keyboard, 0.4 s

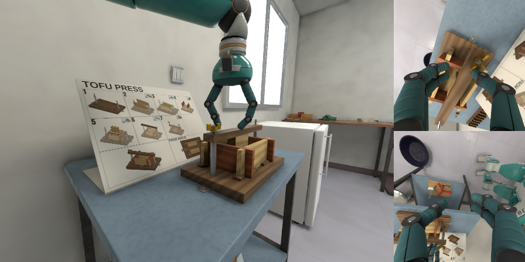R 304 11 94, -24 97 9, -46 -3 -89, 44, tips 0 -31 145, 12 30 146, -12 30 146. L 80 33 365, 0 100 0, -93 0 37, 40, tips 0 30 146, 12 -27 146, -12 -27 147. Base. Head 27 9. Camera 190, 0 15 99, 100 0 0

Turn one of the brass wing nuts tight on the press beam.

L> a1 s31 q1 x4 thumb 0 -1 0
